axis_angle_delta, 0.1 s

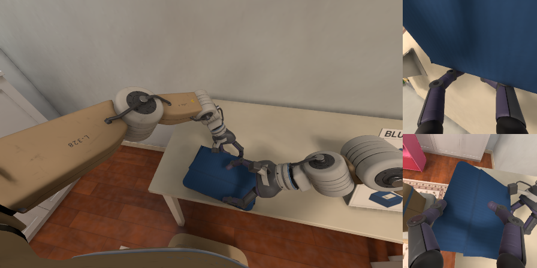R 312 -18 950, 8 73 -67, 99 3 15, 81, tips 0 -54 145, 0 43 147. L 479 -42 844, -9 -54 -84, 15 82 -55, 16, tips 0 17 146, 0 -16 147. Base. Camera 101 18 1376, 66 15 -74, 22 -98 0

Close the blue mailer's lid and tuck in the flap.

right position: 1.4 -0.5 -1.3; rotation: -0.43 -0.81 -0.40 10.0; gripper: 6.7; thumb: 0.0 1.5 0.1; index: 0.0 0.0 0.0
left position: -0.2 -0.1 0.0; rotation: 0.15 0.92 0.36 0.3; thumb: 0.0 0.0 0.0; index: 0.0 0.0 0.0
base: 0.0 0.0 0.0
